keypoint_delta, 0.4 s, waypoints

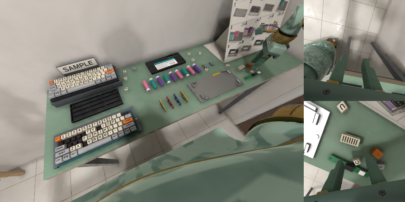R 527 383 441, -2 100 -1, 42 2 91, 43. L -504 319 -44, 0 100 0, -41 0 91, 30. Base. Head -24 60. Camera 440, 0 87 50, 100 0 0

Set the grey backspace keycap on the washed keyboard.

R557522529492500511519498494 L500500500500500500500500500 B500500500 E500500
